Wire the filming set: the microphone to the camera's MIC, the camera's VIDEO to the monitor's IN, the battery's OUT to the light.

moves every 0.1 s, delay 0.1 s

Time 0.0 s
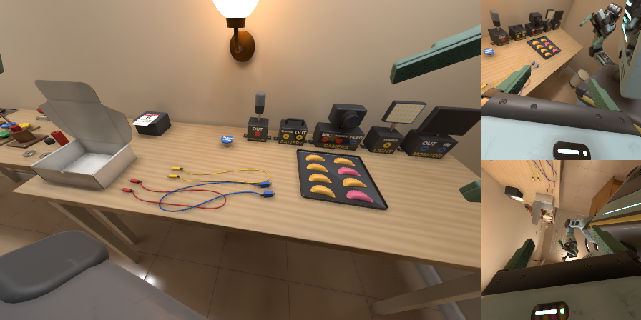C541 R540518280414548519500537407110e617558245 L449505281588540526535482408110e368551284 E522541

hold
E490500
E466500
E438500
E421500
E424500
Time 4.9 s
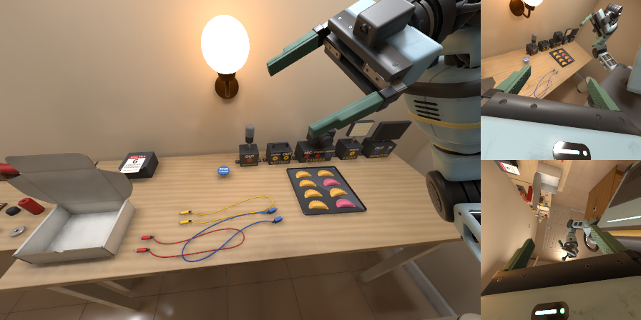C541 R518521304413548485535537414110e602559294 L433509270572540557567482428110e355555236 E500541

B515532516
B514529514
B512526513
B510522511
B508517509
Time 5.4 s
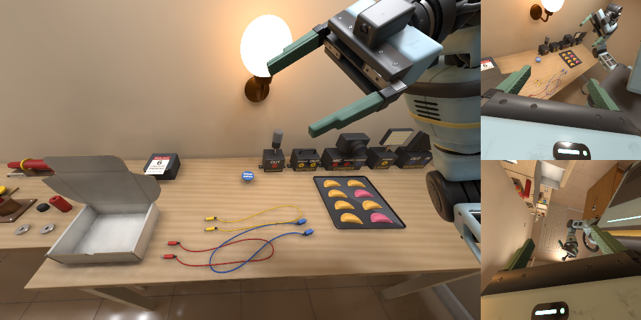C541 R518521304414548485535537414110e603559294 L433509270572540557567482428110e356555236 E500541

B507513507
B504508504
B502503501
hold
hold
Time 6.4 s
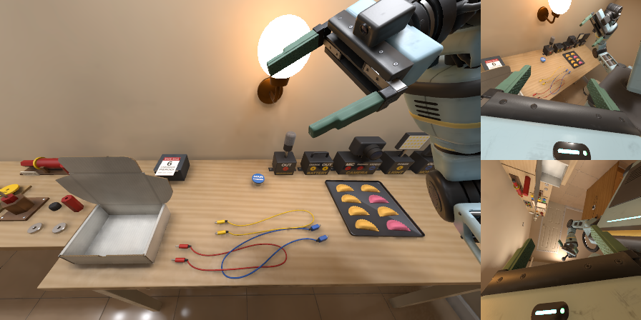C541 R518521304413548486535537414110e604559293 L433509270572540557567482428110e357555236 E500541

R494497496496498503500
R490495495494497505500e498502501
R488494493492496506500e499502500
R486492491489496508500e497504501
R484490490487495509500e495506502
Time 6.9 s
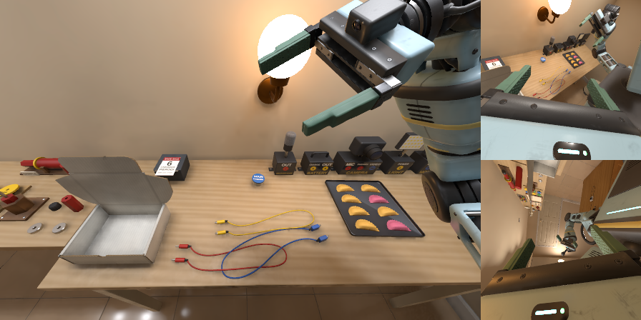C541 R513519301411539476537531412110e603560294 L433509270572540557567482428110e357555236 E500541

R483487490484495510500e493507502
R481483490481495512500e492507502
R481482492478494512500e492508502
R481481496476494512500e491509503
R481478499473495513500e490510502
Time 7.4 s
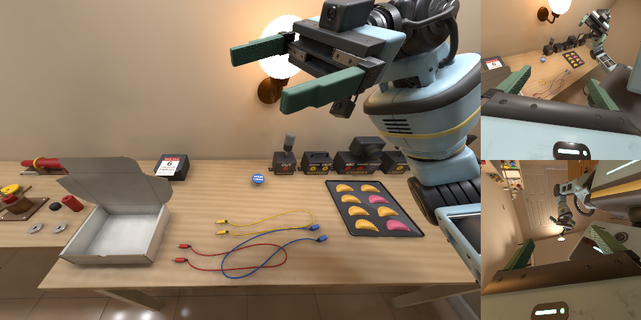C541 R503511296409508459542506409110e598564295 L433509270572540557567482428110e357555236 E500541

R482478504469496512500e489512502
R482479511467496511500e489511502
R481483519464497511500e488512502
R480486526462498509500e488513501
R479493533460499507500e487513500
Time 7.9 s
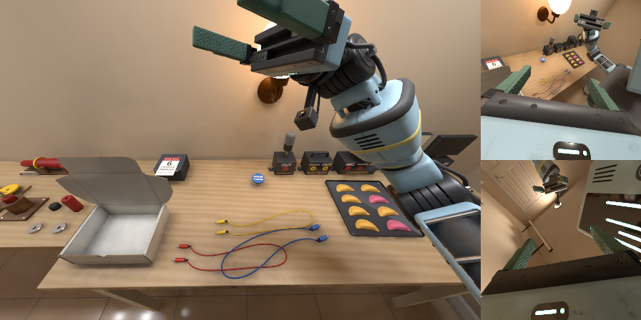C541 R492500302415463462551462423110e592569296 L433509270572540557567482428110e357555236 E500541

R477501539458499505500e487513500
R474512544456500503500e486513500
R472525547456501500500e486514499
R470536546456501498500e486513499
R468548543455502496500
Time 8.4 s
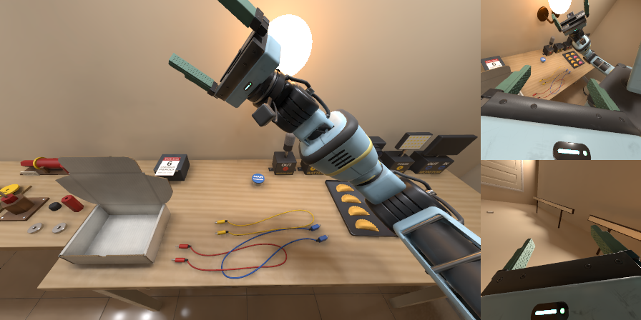C541 R478506325417444503554420473110e584577296 L433509270572540557567482428110e357555236 E500541

R466561538455502493500
R466570530456502490500e487510498
R468577521458502488500e487510498
R470583510460501486500e487510497
R474587500461501484500e487510497
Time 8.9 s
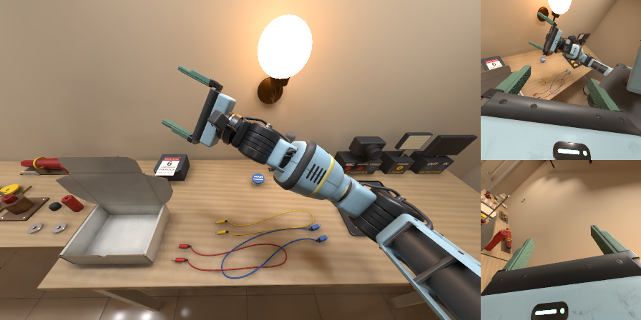C541 R460543342412478541540418542110e576583295 L433509270572540557567482428110e357555236 E500541

R478586490464501483500e488509497
R483585481466500482500e488509497
R488580474468500482500
R493574468471499481500
R497567464474499482500
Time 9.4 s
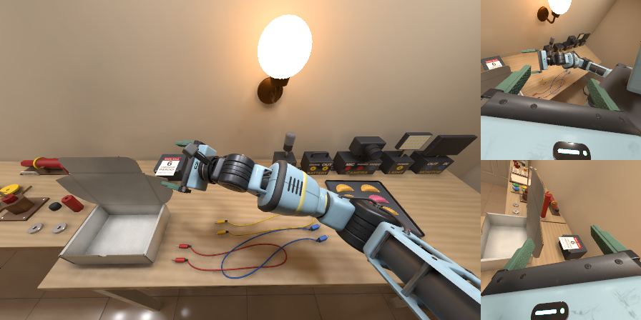C541 R451589332414535538519452586110e570588293 L433509270572540557567482428110e357555236 E500541

R501559463477498483500
R504551463479498483500
R506542465482498485500
R507535468485498487500
R508529472487498488500
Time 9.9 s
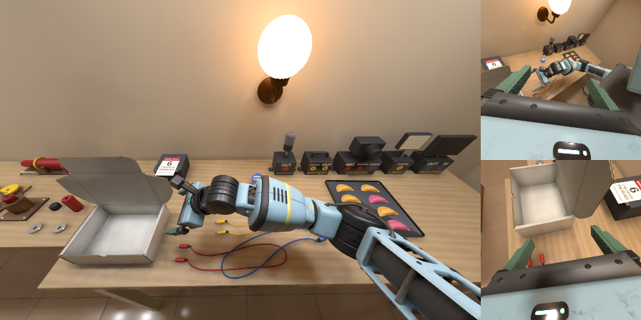C541 R453617313429569515506485599110e566591291 L433509270572540557567482428110e357555236 E500541

R507521477490498490500
R505515482493498493500
R504510488495498495500
R502505494
hold
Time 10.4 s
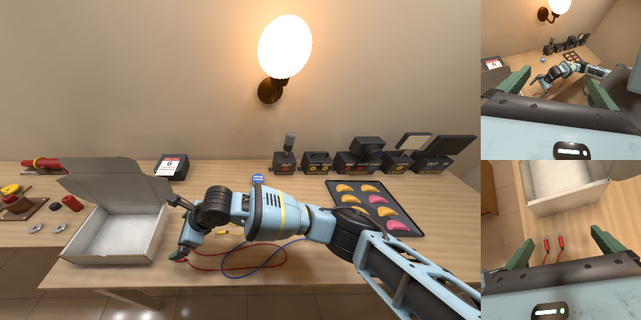C541 R456626303440580501502500600110e564592291 L433509270572540557567482428110e357555236 E500541

hold
R500500500500500500460
R500500500500500500460
R500500500500500500460
R500500500500500500460
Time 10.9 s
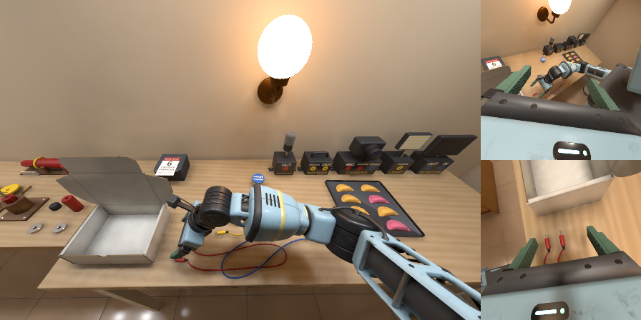C541 R456627302440580501502500600082e564592291 L433509270572540557567482428110e357555236 E500541

R500500500500500500460
R500500500500500500465
hold
hold
hold
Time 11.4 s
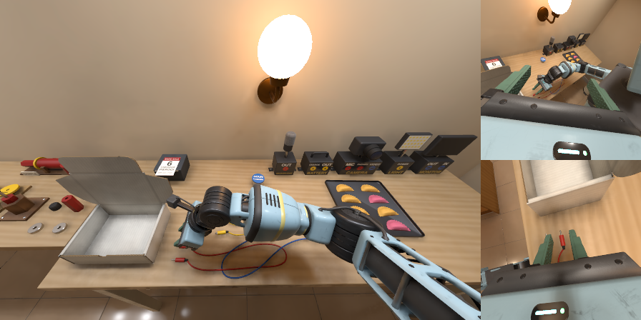C541 R456627302440580501502500600032e564592291 L433509270572540557567482428110e357555236 E500541

R501506499
R502515498
R503520497
R503520497
R501518498
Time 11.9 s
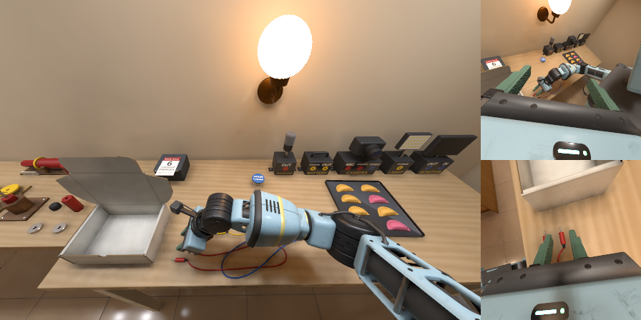C541 R457634301440580501502500600032e566596288 L433509270572540557567482428110e357555236 E500541

R500515499
R499512499
R499511500
R499508500
hold
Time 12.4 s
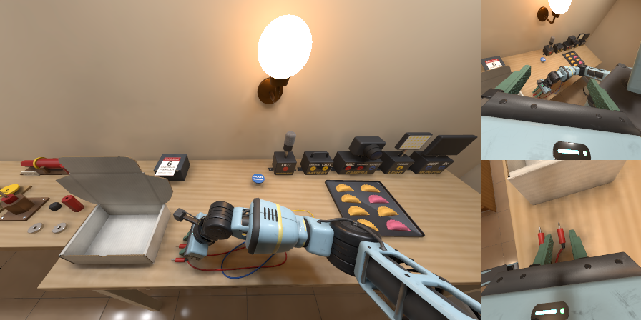C541 R457641301440580501502500600032e565598287 L433509270572540557567482428110e357555236 E500541

hold
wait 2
R500501500500500500468
hold
R500501500
hold
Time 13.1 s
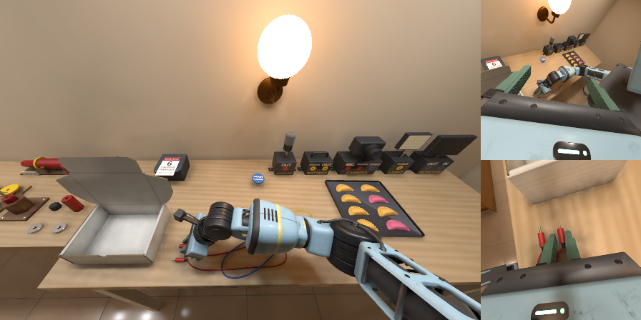C541 R457640301440580501501500600012e565598287 L433509270572540557567482428110e357555236 E500541

R500498501
R502487502500502500500
R505475504500505500500
R513471509500510500500
R521473514500516500500
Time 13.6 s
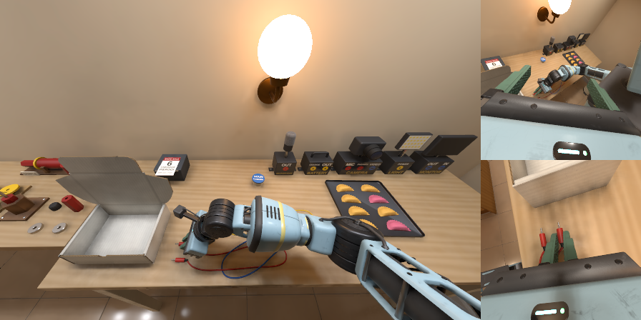C541 R458634302440580504507500600011e568596288 L433509270572540557567482428110e357555236 E500541

R527476517500518500500
R531480519500518500500
R537486523500519500500
R542492525500519500500
R546497527500518500500
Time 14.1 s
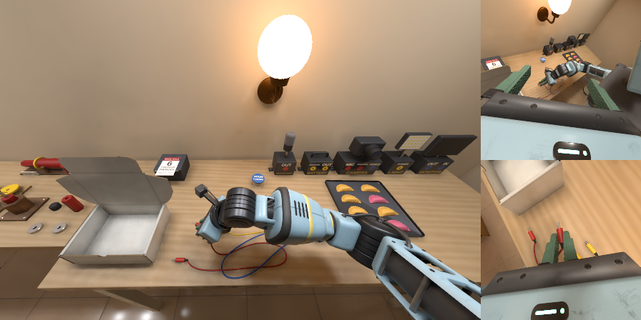C541 R475623313445580524540500591011e582595287 L433509270572540557567482428110e357555236 E500541

R548499528500517500500
R549501528500517500500
R550501528500517500500
R549500528500517500500e529493491
R549500528500517499500
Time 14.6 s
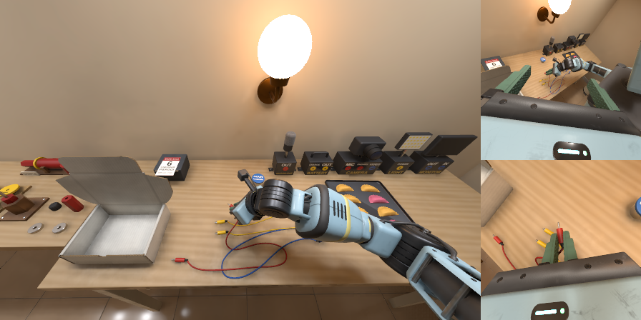C541 R502622328456580541568500574011e599594281 L433509270572540557567482428110e357555236 E500541

R549500528500517499500
R549500528500518500500
R550500527500518500500
R550500527500517500500
R549501527500517500500
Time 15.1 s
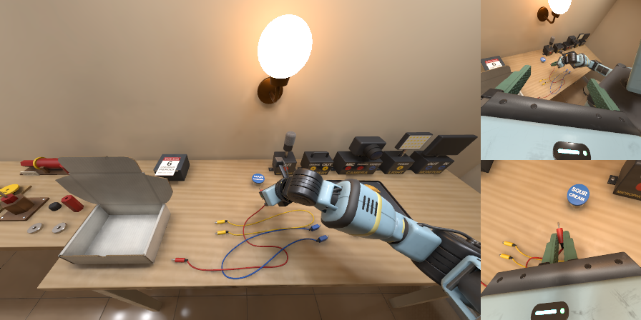C541 R529622343472580553588500548011e611591275 L433509270572540557567482428110e357555236 E500541

R549502527500518500500e514492493
R550504526500518500500
R549505526500518500500
R545508523500517500500
R540508521501516499500
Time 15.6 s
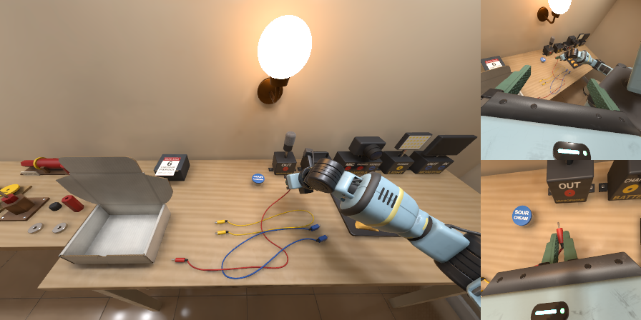C541 R556624357490580559599501516011e616589272 L433509270572540557567482428110e357555236 E500541

R530507515500512499500
R519504510500508500500
R509501505
hold
hold
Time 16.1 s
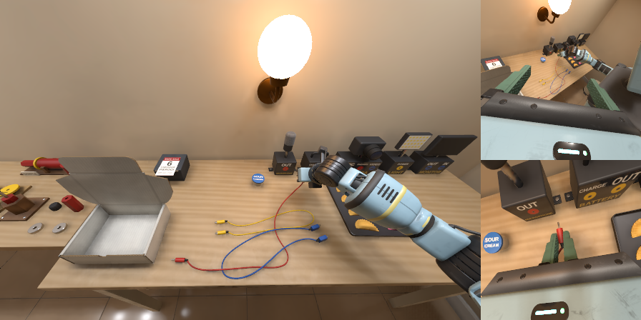C541 R567627363500580560600500500011e617589271 L433509270572540557567482428110e357555236 E500541

hold
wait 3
R492503504
R483506508
R476508510
R474508512500499500500e480503515
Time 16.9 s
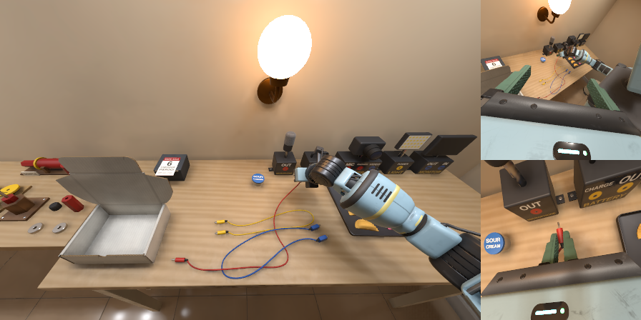C541 R563628366500580560600500500011e611591275 L433509270572540557567482428110e357555236 E500541

R479507511
R487504510
R493502510
R496501509
R499500506
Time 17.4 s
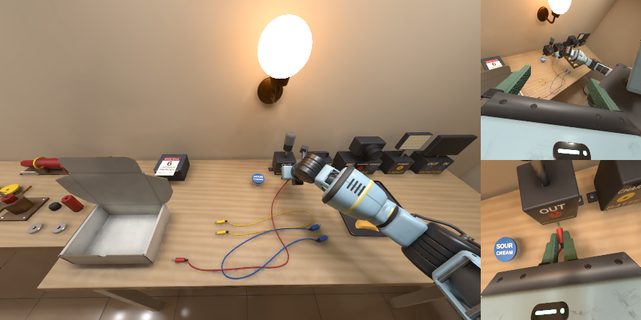C541 R554631372499580560600500501011e604591280 L433509270572540557567482428110e357555236 E500541

R500500503
hold
hold
hold
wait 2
R500499503
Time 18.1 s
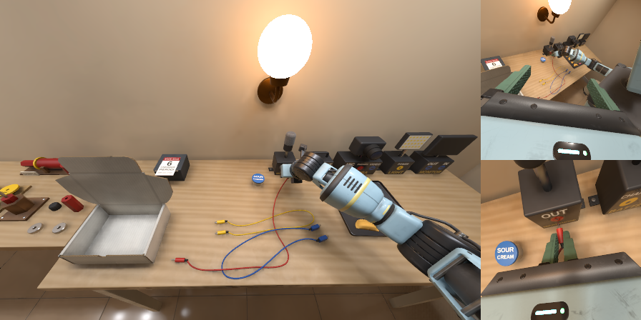C541 R554631373499580560600500501011e604591280 L433509270572540557567482428110e357555236 E500541

R499498506
R499498508
R500500508
R500500505
hold
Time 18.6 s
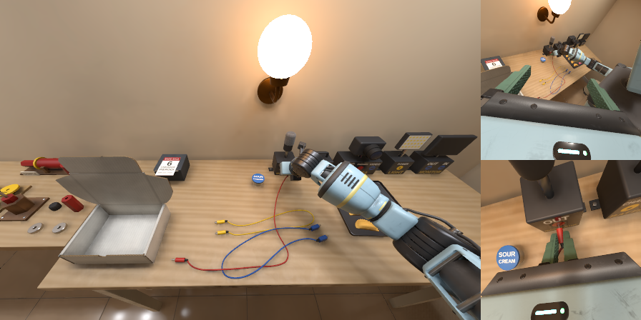C541 R554630376499580559600500501011e602590282 L433509270572540557567482428110e357555236 E500541

hold
R500500503
R500500503
R500500506
R500500509
R500500510
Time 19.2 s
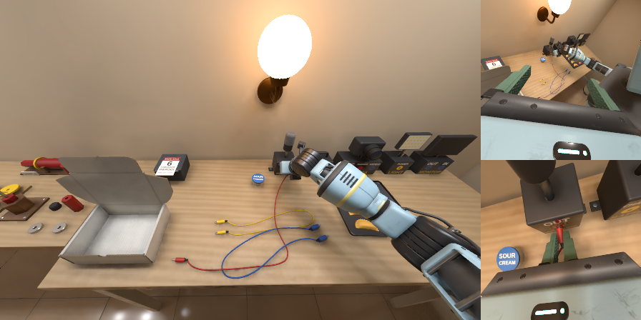C541 R554630377499581559600500501011e601590283 L433509270572540557567482428110e357555237 E500541

R500500512
R500501512
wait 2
R500500509
R500500510
R500500511
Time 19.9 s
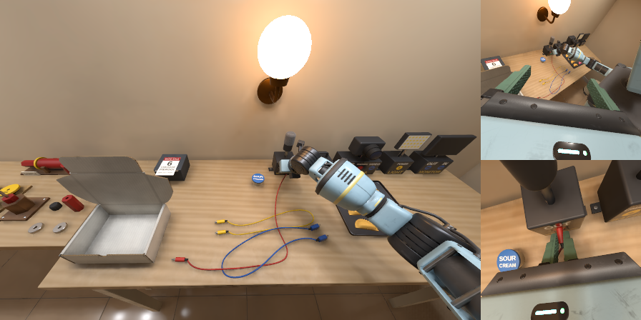C541 R554631378499581558600500501011e599589284 L433509270572540557567482428110e357555237 E500541

hold
hold
R500500504
R500500499
R500500497
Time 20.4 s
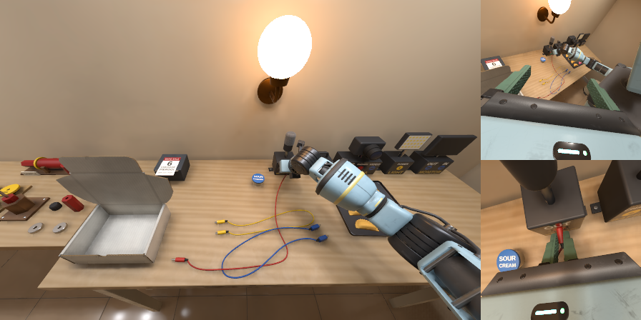C541 R554631377499581559600500501011e600590283 L433509270572540557567482428110e357555236 E500541

hold
hold
hold
R500500498500500500521
hold
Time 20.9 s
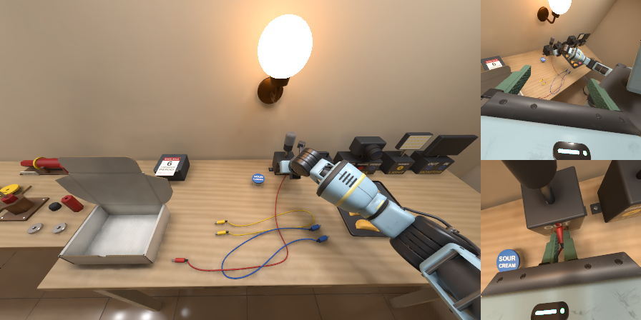C541 R554631377499580560600500501013e601590282 L433509270572540557567482428110e357555236 E500541

hold
hold
R500498499
R500490493
R499480487500499500500
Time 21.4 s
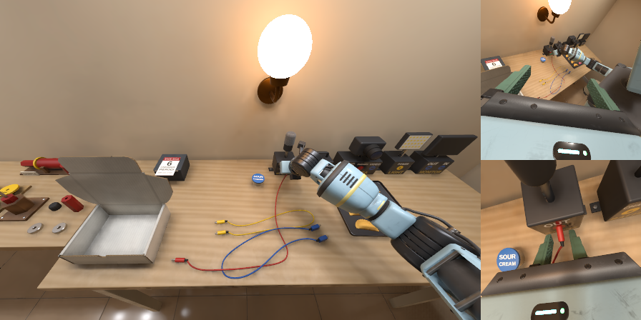C541 R554629376499580560600500501032e602590282 L433509270572540557567482428110e357555236 E500541

R495470480500498500500
R489466475500495500500e514489498
R475478471499489500500e510493498
R462492468499484500500e503500498
R457500466499481500500
